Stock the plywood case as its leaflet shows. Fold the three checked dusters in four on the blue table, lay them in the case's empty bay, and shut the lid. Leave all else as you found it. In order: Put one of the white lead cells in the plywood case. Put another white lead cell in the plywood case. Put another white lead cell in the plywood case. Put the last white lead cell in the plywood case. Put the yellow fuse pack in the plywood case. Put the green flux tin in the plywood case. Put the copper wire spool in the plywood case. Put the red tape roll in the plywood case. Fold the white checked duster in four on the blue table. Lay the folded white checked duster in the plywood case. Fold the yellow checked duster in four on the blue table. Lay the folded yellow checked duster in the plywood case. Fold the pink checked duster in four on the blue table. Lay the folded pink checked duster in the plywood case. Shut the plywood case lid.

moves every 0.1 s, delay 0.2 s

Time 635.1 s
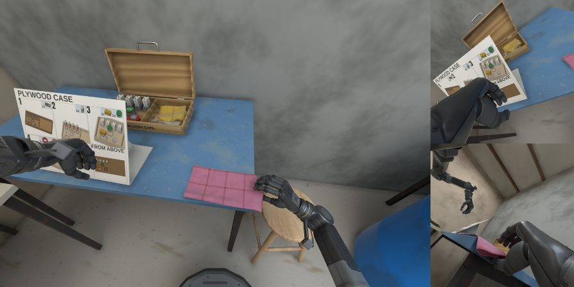C546 R538636325413526541477403511032t515522625i521569625m504569626r487569622l473569609e585627233 L415593317500600500508500400017t515469624i521438625m504437625r487437621l472435609e363550235 E500542

R502498500t500505500i500495500m500494500r500495500l500495500
R502498500t500505500i500495500m500494500r500495500l500495500
R502498500t500505500i500495500m500494500r500495500l500495500
R502498500t500506500i500494500m500494500r500495500l500495500
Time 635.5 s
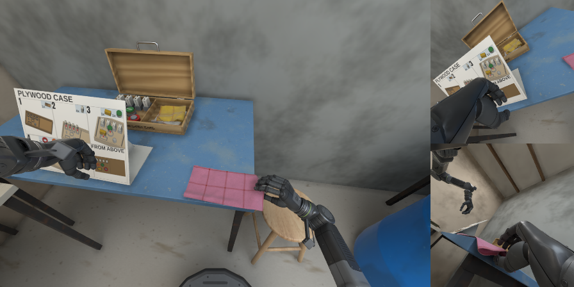C546 R539635325413526541477403511019t515528625i521562626m504561626r487563622l472563609e585627233 L415593317500600500508500400017t515469624i521438625m504437625r487437621l472435609e363550235 E500542

R502498500t500506500i500494500m500494500r500495500l500495500
Rt500506500i500494500m500494500r500494500l500495500
Rt500506500i500494500m500494500r500494500l500495500
Rt499506499i500494499m500494499r500494500l500495500
